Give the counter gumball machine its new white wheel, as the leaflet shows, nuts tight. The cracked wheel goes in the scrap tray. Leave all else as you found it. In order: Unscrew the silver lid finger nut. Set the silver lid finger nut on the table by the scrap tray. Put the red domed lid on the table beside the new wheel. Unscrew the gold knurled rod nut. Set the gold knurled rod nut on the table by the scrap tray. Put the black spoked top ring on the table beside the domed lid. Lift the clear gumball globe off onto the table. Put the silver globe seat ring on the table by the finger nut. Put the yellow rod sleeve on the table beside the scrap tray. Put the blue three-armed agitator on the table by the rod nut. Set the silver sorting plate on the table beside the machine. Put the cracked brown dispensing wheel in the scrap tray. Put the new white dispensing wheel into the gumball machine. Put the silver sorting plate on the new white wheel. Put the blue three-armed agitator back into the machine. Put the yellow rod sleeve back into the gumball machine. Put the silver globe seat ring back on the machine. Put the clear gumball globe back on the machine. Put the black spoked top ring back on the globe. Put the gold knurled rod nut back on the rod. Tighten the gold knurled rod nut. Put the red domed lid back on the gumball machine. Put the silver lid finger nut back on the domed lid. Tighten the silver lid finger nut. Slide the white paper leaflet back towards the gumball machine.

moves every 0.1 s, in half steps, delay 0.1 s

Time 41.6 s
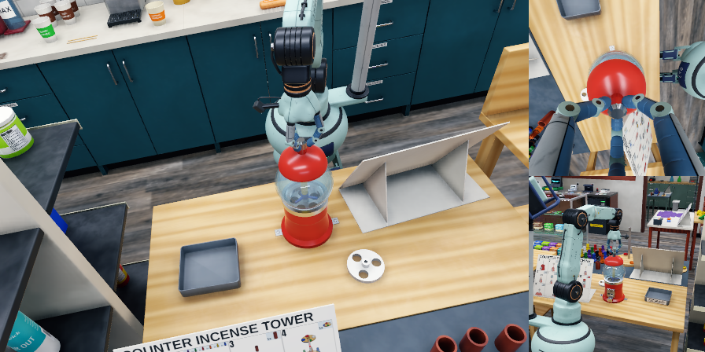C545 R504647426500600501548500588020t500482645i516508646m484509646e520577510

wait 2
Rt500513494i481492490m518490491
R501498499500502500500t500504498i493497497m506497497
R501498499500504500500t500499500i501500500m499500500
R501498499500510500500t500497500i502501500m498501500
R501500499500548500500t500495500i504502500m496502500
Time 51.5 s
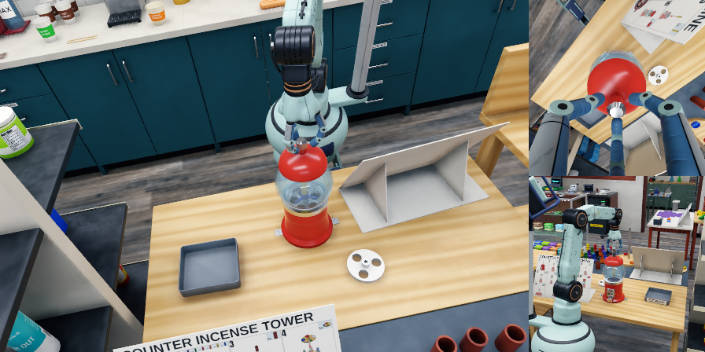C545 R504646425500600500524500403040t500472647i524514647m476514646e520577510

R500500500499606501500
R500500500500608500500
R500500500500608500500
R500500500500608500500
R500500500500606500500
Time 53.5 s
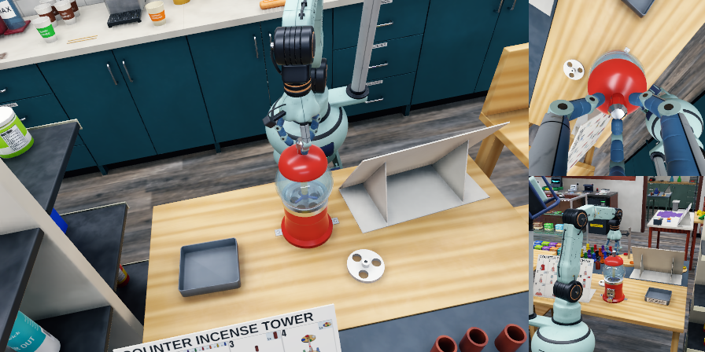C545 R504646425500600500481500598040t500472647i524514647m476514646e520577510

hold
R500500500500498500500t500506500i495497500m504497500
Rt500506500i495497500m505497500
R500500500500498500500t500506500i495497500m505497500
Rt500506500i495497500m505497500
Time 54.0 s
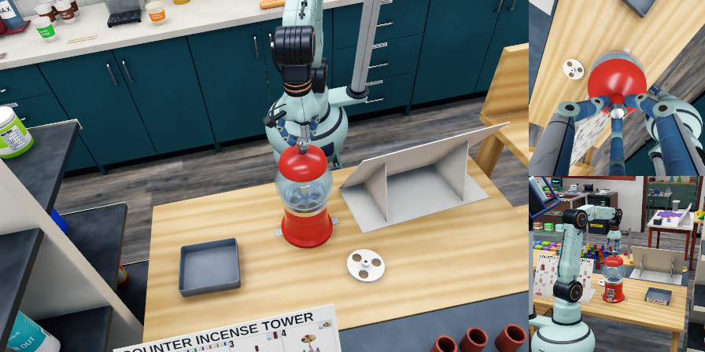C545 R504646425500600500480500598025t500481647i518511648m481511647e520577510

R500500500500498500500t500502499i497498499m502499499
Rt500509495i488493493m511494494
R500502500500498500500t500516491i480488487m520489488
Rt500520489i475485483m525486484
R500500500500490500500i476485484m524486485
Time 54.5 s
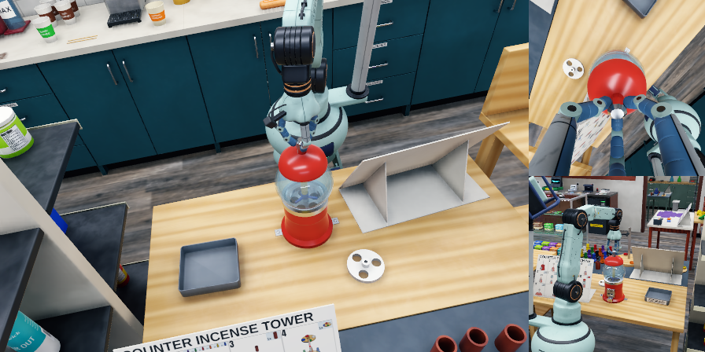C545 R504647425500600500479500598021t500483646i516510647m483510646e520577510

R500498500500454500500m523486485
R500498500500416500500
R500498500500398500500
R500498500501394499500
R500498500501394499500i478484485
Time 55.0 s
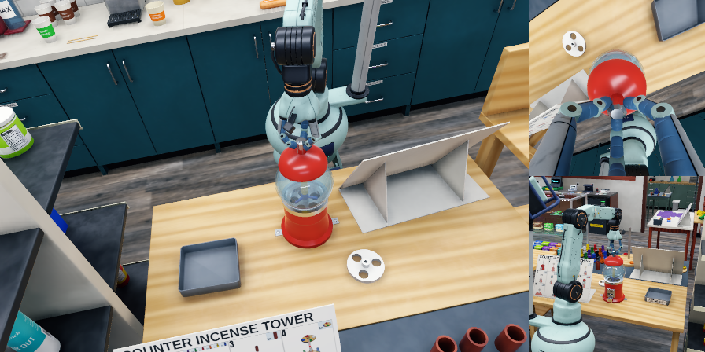C545 R505647425500600500420500559021t500483646i515511646m483510646e520577510

R500498500500392497500
R500498500499394499500
R499498499499392499500
R499498499500392500500
R499498499500394500500
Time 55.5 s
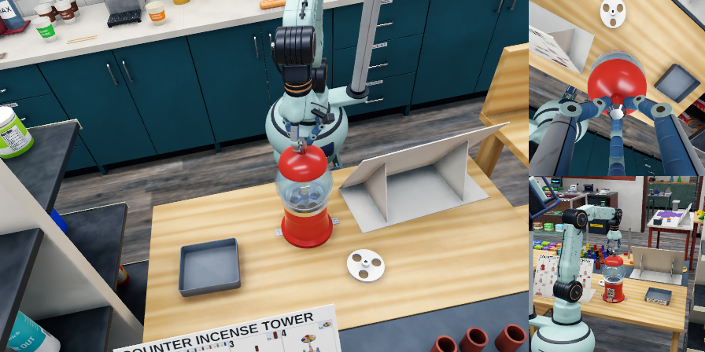C545 R505647425500600500407500464021t500483646i515510646m483509646e520577510

R499498499501392499500
R499498499501392499500
R499498499499392499500i479484485m524488486
R499498499499394499500
R499498499500392500500
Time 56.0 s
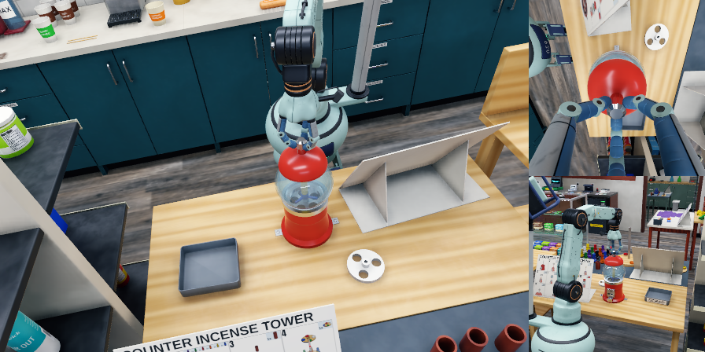C545 R505646426500600500470500404021t500482646i515509646m483509646e520577511

R500498497500392500500
R500498497500394500500
R499498499501394499500
R500498497501394499500m522487486
R500498497499392499500
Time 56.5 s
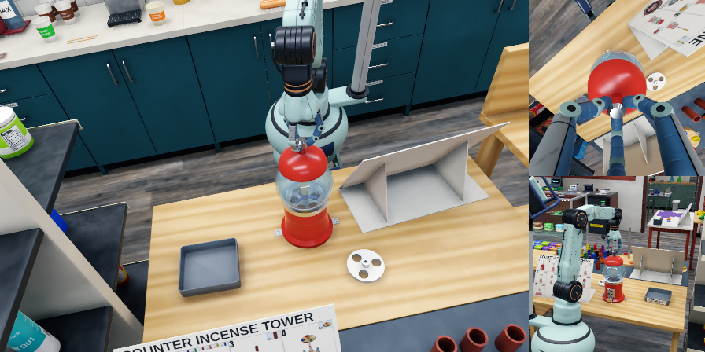C545 R504646426500600500565500424021t500482646i516509646m484510646e520577510

R500498497499394499500
R500498497500394500500
R500498497500392500500
R500498497499394499500
R500496497499394499500m520486487
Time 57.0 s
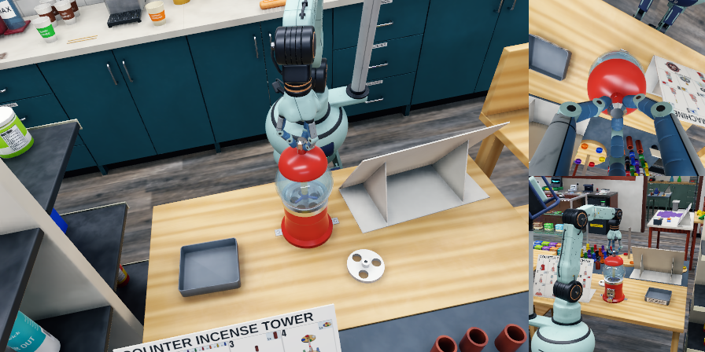C545 R504646426500600500597500523021t500482646i517509646m485510646e520577510

R500494497500394500500
R500494497500394500500
R500494500501400499500
R500494500501438499500
R500496500500478500500
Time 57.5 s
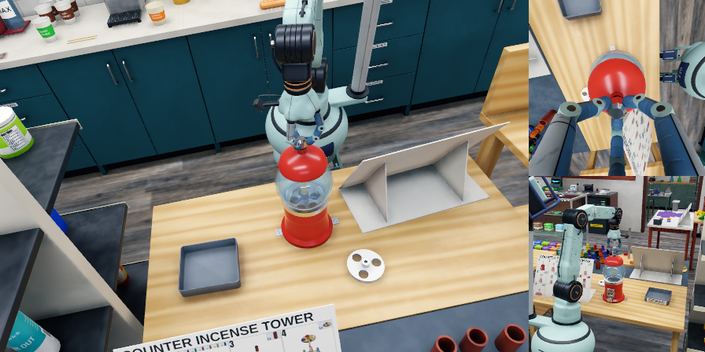C545 R504645425500600500548500588021t500482646i516509646m484510646e520577510

R500496500
hold
hold
hold
R500478500
R499456499500504500500
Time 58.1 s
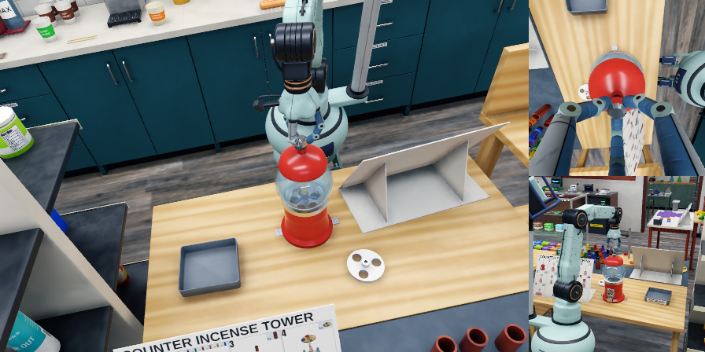C545 R504645425500600500544500590021t500482646i516509646m484510646e520577510

R489452500499516499500
R476464502500526500500m520485487
R461484504500532500500
R452504504500534500500
R449518504500536500500
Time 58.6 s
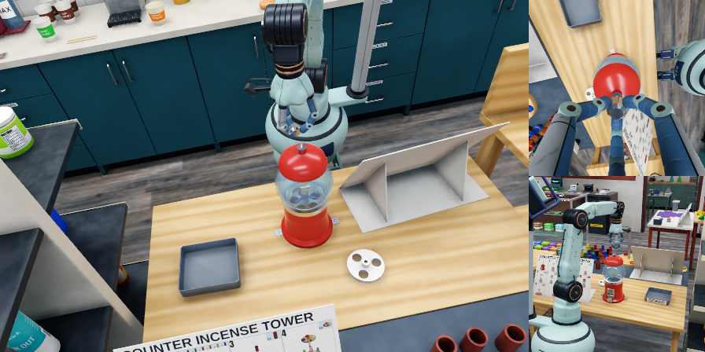C545 R498636426500600500561500579021t500482646i516509646m484509646e519577510

R451526506501538501500
R453532506501538501500t500518491i481486488m517487489
R455534504500536500500t500515493i485488491m513489492
R456536503499536501500
R458536504500536503500
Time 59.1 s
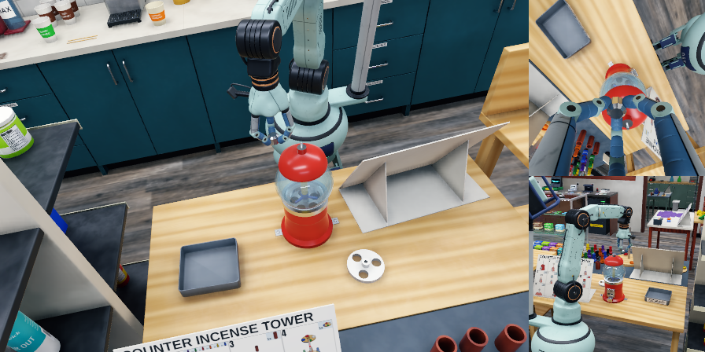C545 R485644427501600500585499553021t500482647i516509646m483509646e516578507

R461536504501536501500t500517492i483488490m515488491
R461540504500536500500t500516492i485488491m514489492
R461540504499536501500
R463540504499536501500t500517492i484488490m515488491
R465540505500536500500t500518490i481486488m517487489
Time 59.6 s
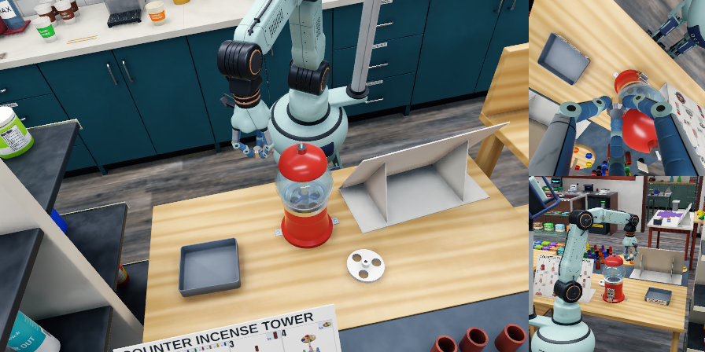C545 R475653428500600500597500525021t500482647i516509646m483509646e514579505

R463542504501536501500
R463542504501536501500t500516492i485488491m514489492
R466542504500536500500i484487490m515488491
R466542504499536501500
R466544504499536501500
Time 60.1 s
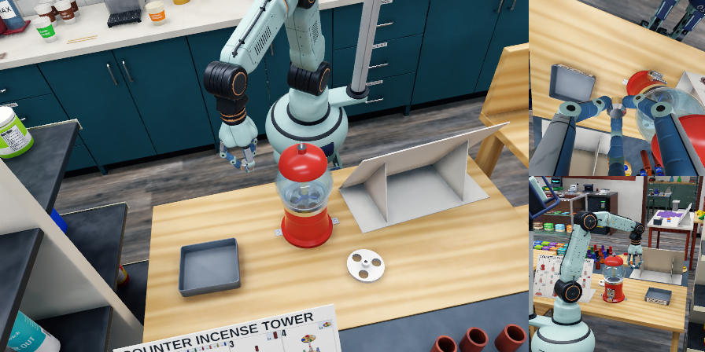C545 R466665429501600500600499491021t500482646i516509646m483509646e510581500

R468544502501536501500t500518491i483487489m516487490
R468544502501536501500i481486489m517487490
R468546502500536500500t500516493i485488491m514488492
R466546504499536501500m513489492
R468546505499536501500
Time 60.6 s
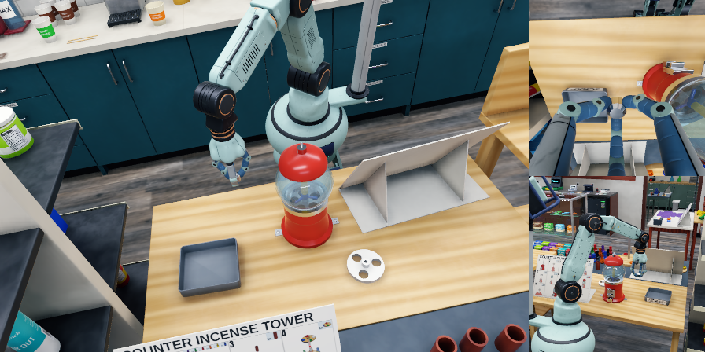C545 R456678430501600500589500455021t500482647i516509646m483509646e503585494

R470544502500536500500t500517491i484488490m515488491
R470544502500536500500t500518491i483487489m516488490
R469546504501536501500t500519490i482486488m517487489
R469548504500536503500t500517492i484487490m515488491
R470546502499536501500
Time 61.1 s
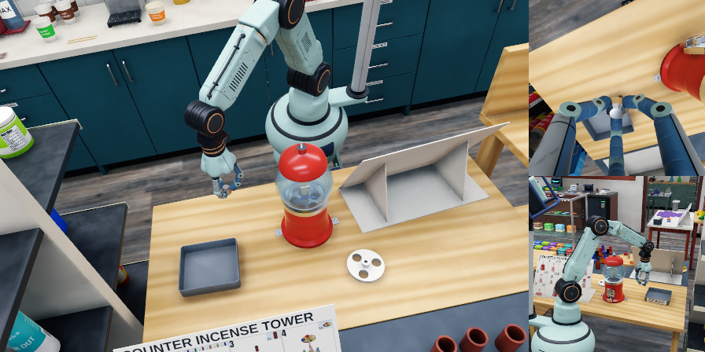C545 R447691431500600500569500428021t500482647i516509646m483509646e497589489

R472548504500536500500t500519490i482486488m517487489
R472548504500536500500t500520490i481485488m518487489
R470548502499536501500
R472546504499536501500t500521489i480485487m519486488
R473548502500536500500i479484486m520485487
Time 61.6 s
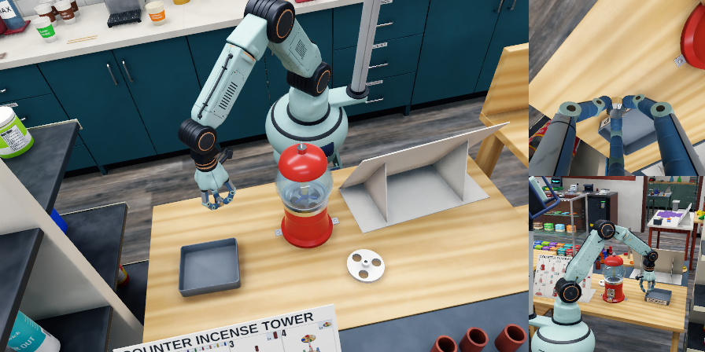C545 R439704432500600500541500409021t500482647i516509646m483509646e489595484

R473548502501536501500
R475550504501536501500
R476548502499536501500
R479544502499532501500
R482538502500528500500
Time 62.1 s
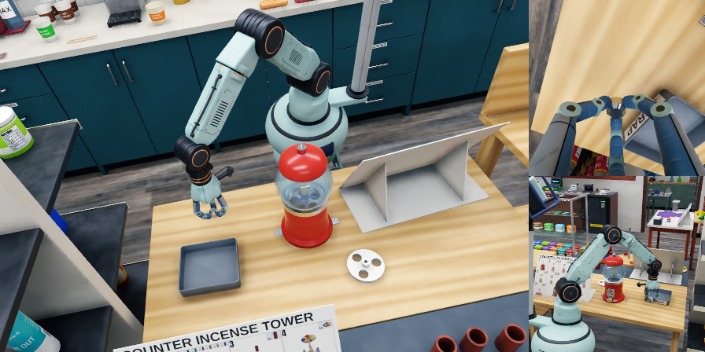C545 R432717432500600500508500400021t500482647i516508646m483509646e482603479

R490522502500516500500
hold
hold
hold
hold
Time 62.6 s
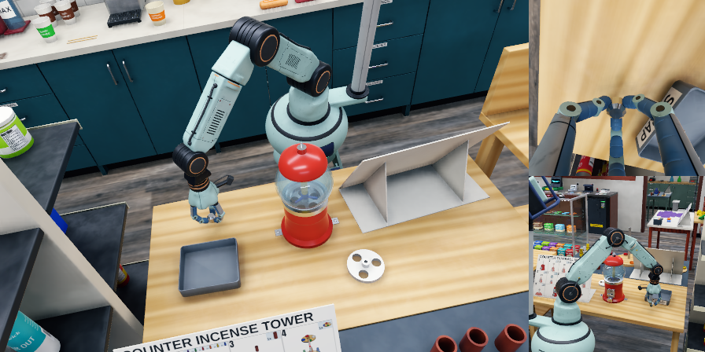C545 R430721433500600500498500400021t500482647i516508646m483509646e480604478

R500518500
R500536500
R500540500
R500530500
R501522501
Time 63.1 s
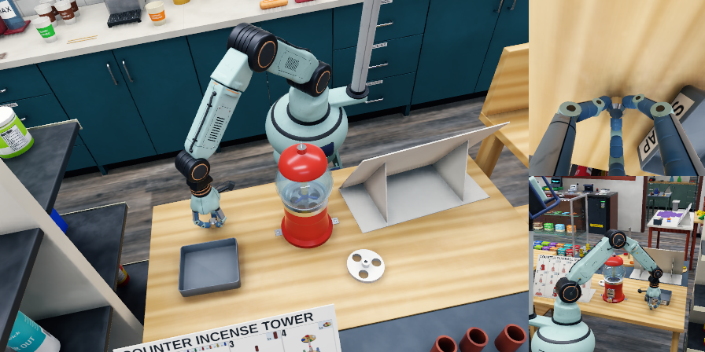C545 R430728433500600500498500400021t500482647i516508646m483509646e478608476

R501516501
R500508500
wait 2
Rt500511495i489491494m510492495
Rt500501500i499500500m501500500
Rt500498500i502501500m498501500
Rt500496500i503502500m497502500
Rt500491500i508504500m493504500
Rt500490500i509505500m492505500
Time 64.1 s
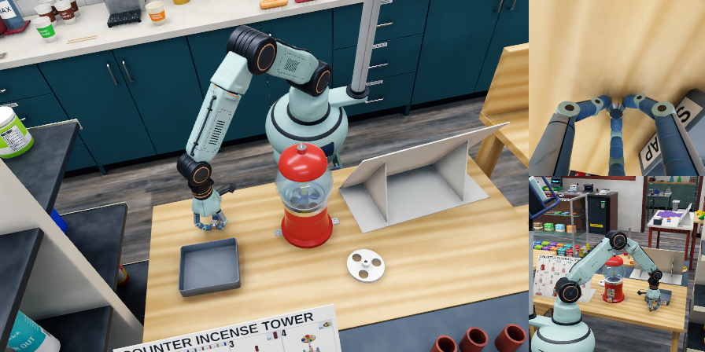C545 R430730433500600500498500400026t500479646i518510646m481510646e478609475

Rt500491500i509506500m491506500
Rt500493500i507505500
Ri505503501m495504501
Rt500503499i497498499m503499499
R500486500t500513496i486492495m514492495
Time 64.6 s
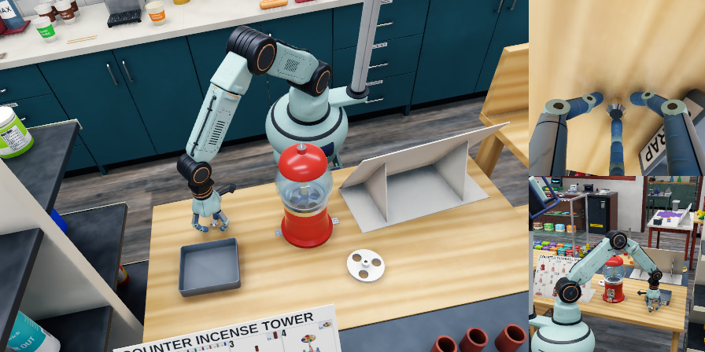C545 R430730433500600500498500400046t500468646i526515646m473515645e478609475

R500462500t500520493i477487490m523487490
R503434500500504500500t500516494i479488490m520488491
R508418500500510500500t500507498i490494496m510494496
R521406498500516500500t500485507i517510509m483510509
R534404496500520500500
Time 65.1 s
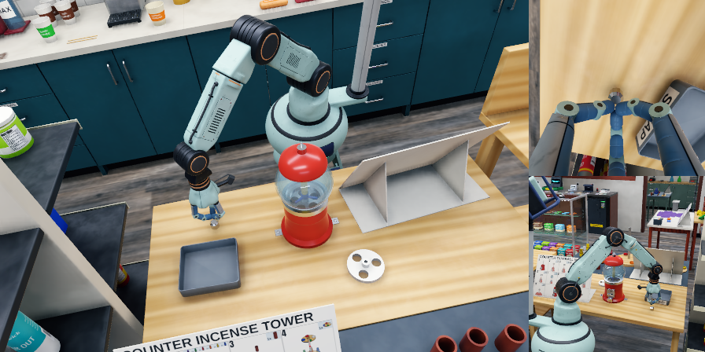C545 R432715433500600500493499400003t500488640i507503638m493503638e484599481

R544404494501524499500
R551406496501524499500t500497500
R555408494501524499500
R559410493501524499500t500499500
R561412494500522500500
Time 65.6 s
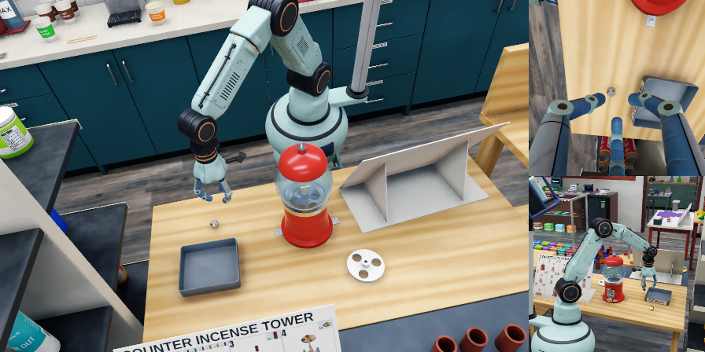C545 R445689431500600499471499404039t500473646i524514647m476514647e498588491

R563414494500522500500
R565418492501524499500
R569418491501524499500
R573422492501524499500
R576424492501524499500
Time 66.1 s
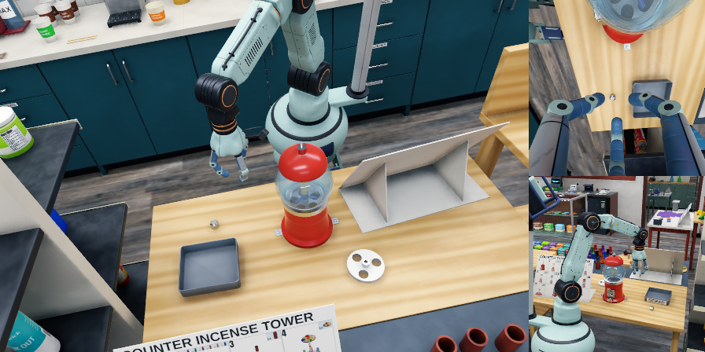C545 R463666429499600500451499413040t500471647i524514647m476514647e510581501

R578426491501522499500
R580430491501522499500
R583436490500524500500
R586440490500524500500
R589446490501522499500
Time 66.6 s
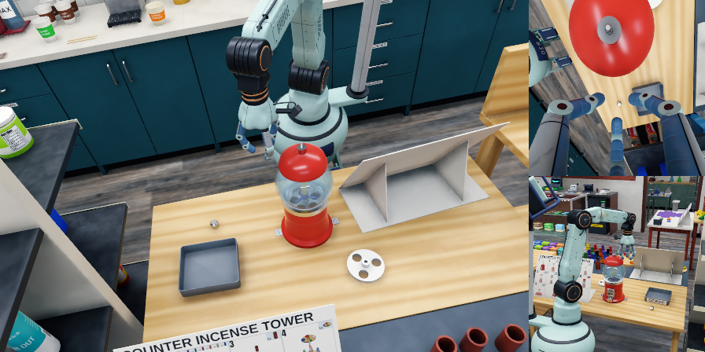C545 R483649427499600500435499424040t500471647i524514647m476514647e516578507

R589456490500520497500
R573474492499518499500
R548496496500512500500
R525520496501506499500
R510544498
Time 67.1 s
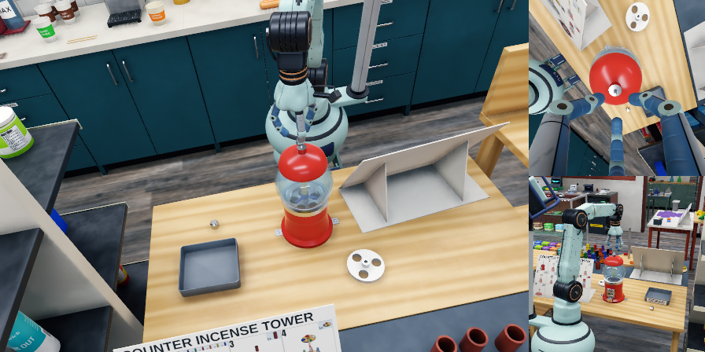C545 R504640426499600500422499437040t500471647i524514647m476514647e520577510

R501552499
R500546500
R500530500
hold
hold
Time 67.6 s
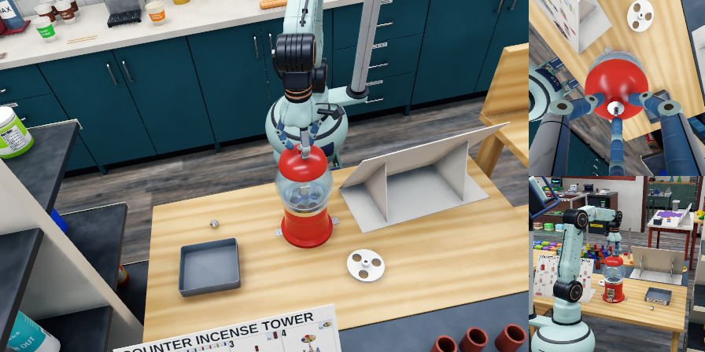C545 R504651425500600501422500437040t500471647i524514647m476514647e519577510

hold
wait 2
Rt500506500i496497500m504497500
hold
Rt500506500i495497500m505497500
Rt500506500i495497500m505497500
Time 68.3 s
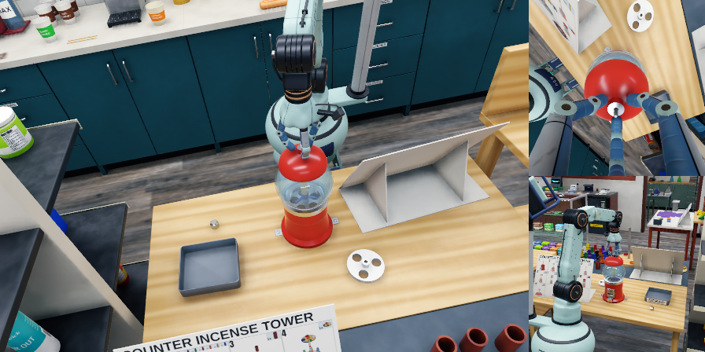C545 R504651425500600500422500437030t500477647i520511647m479512647e520577510

Rt500506500i495497500m505498500
Rt500506500i495497500m505497500
Rt500501500i495497500m505497500
Rt500502499i499499499m501499499
Rt500510495i489494494m510494494
Rt500518491i480489487m520489487
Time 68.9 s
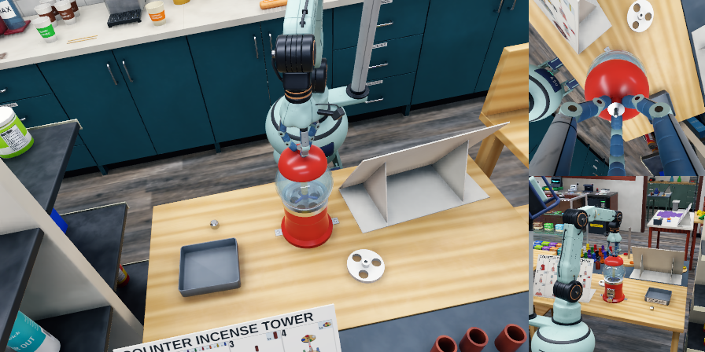C545 R504651425500600500422500437020t500482647i516509647m484509647e520577510

Rt500523487i474485482m526485482
Rt500522488
hold
hold
R499486499
R499466499
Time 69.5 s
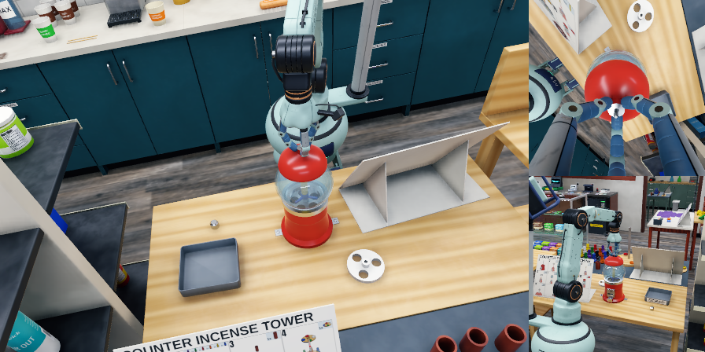C545 R504650425500600500422500437017t500484646i514507646m485509646e520577510

R497444500
R497426500
R500422500
R501434499
R517452494500500500500
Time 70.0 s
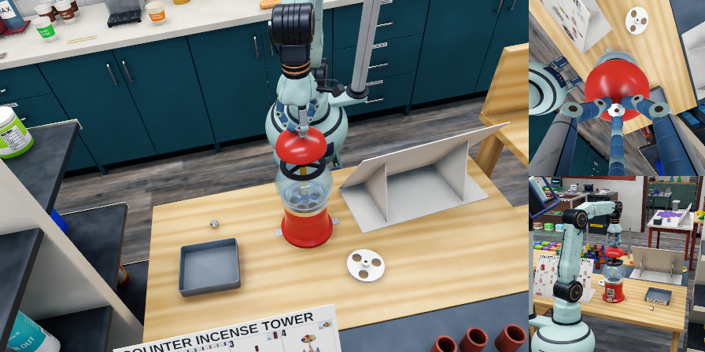C545 R504634425500600500422500437017t500484646i514507646m485509646e520577510

R539470485
R564490475
R584508466
R595520463
R598528463
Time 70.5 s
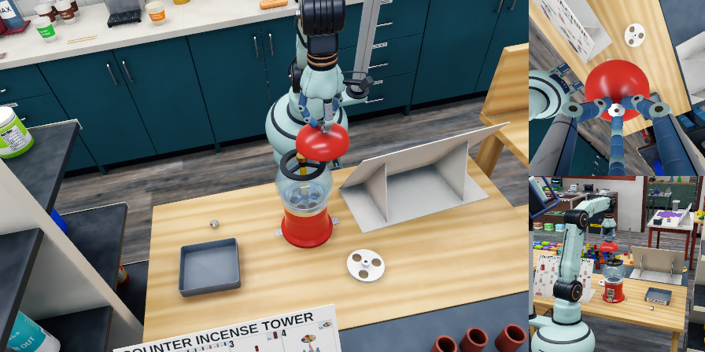C545 R522631418499600500422500437017t500484646i514507646m486509646e521579504

R597534465
R595542463
R591546465i475487483m524484483
R588554468
R585560468
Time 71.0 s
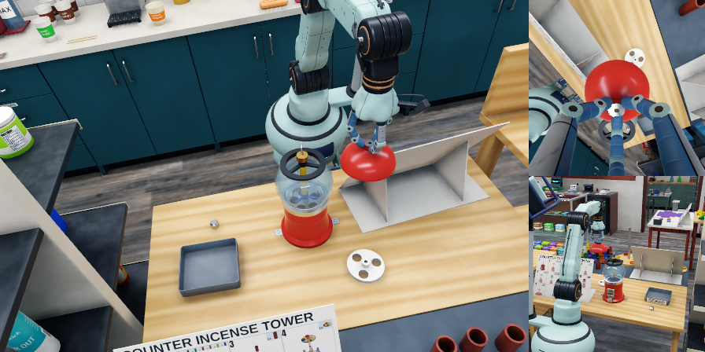C545 R545641410500600500422500437017t500484646i514508646m485509646e526583495

R581564469
R577570471
R573576472
R566580474
R562584476
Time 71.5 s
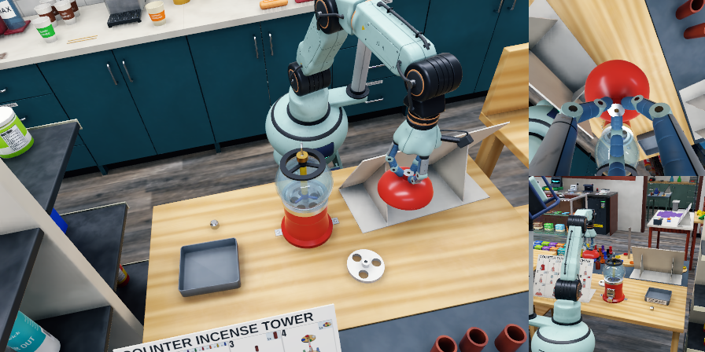C545 R566660402500600501422500437017t500484646i514508646m485508646e535592483

R556590479
R548594482
R541596483
R532600486
R527604489
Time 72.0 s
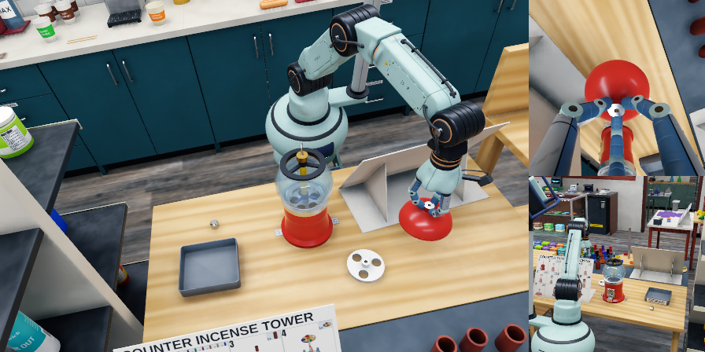C545 R581688396500600501422500437017t500484646i513508646m485508646e545605471

R521606492
R513592495
R504568498
R500540500
R500518500
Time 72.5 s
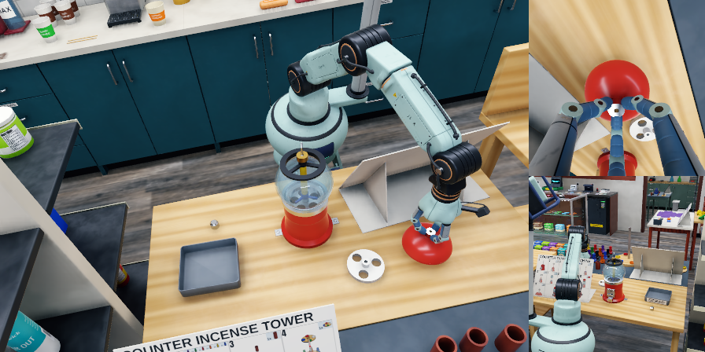C545 R584708395500600501422500437017t500484646i513508646m485508646e548613466

hold
hold
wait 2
R499518499
R499538499501500496500
R500542500
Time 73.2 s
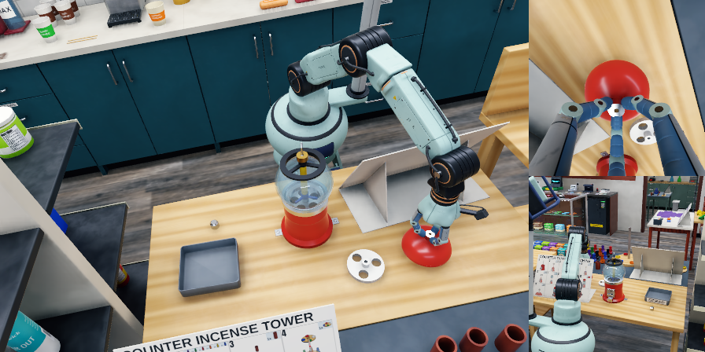C545 R584712394501600500422501437017t500484646i513508646m485508646e548615465

R500530500500500497500
R500522500
R500516500
R500508500
hold
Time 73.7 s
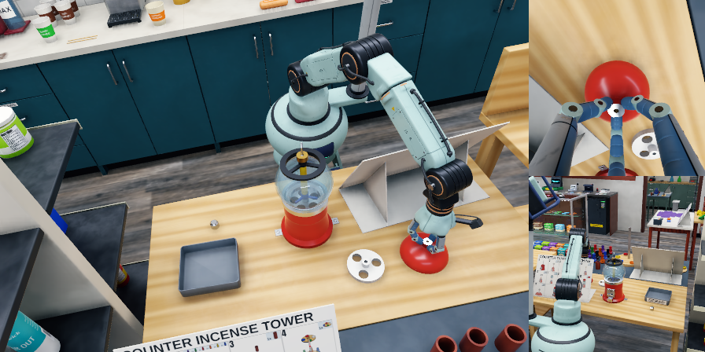C545 R584719394503600501422503437016t500484646i513508646m485508646e549617463

hold
R500508500t500511495i487492493m514492493
Rt500501500i499500500m501500500
Rt500498500i502501500m498501500
Rt500496500i503502500m497502500
Rt500490500i509505500m491505500
Rt500489500i511506501m490506501
Rt500493500i511506501m489506501
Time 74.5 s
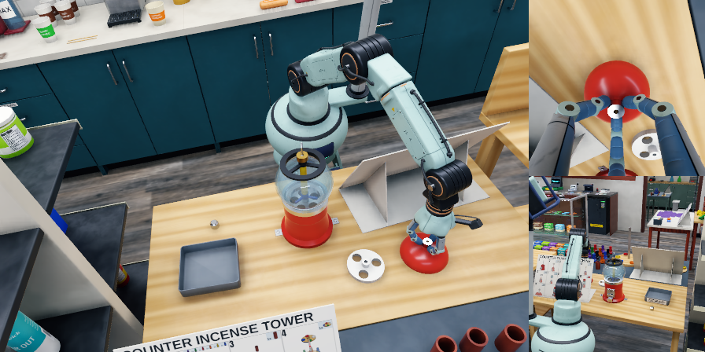C545 R584719394503600501422502437026t500478647i517510646m482510645e549617463

Rt500498500i508504500m492505501
R500500500i505503500
R500498500i499500500
R500482500i496498500m503499500
R500458500m504497500
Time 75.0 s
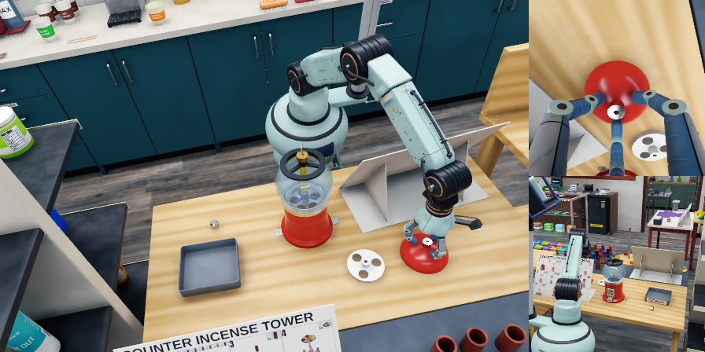C545 R584719394503600501422503438047t500472647i528516646m471517646e549617464

R494432503500494500500m504497500
R482416508500482500500
R465410514500474500500
R448408520501470501500m501500500
R436410525501468501500
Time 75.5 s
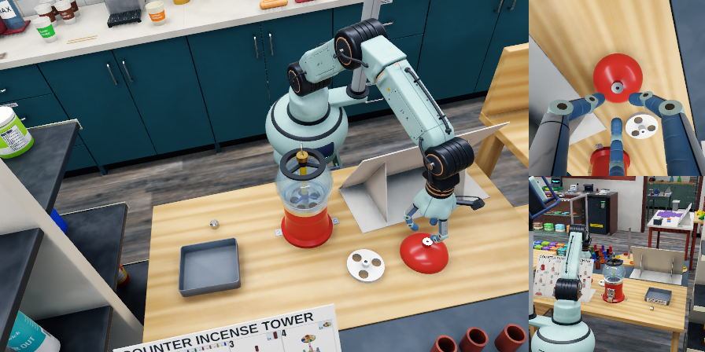C545 R579699396503600500432502427041t500472647i524514646m475514646e543604471

R431414526501466501500
R427418528501468501500
R424422528501468501500
R422426528501468501500
R420426529501468501500
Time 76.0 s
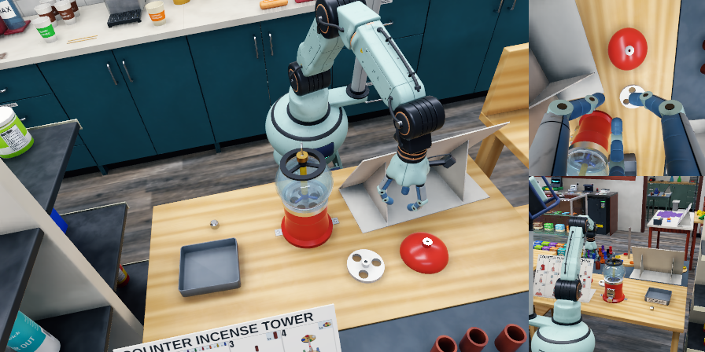C545 R562678403502600501454502411041t500472647i524514646m476514646e534593482

R419430531501468501500
R416430531500466503500
R415434532500468503500
R413434534501468501500
R412438532501468501500
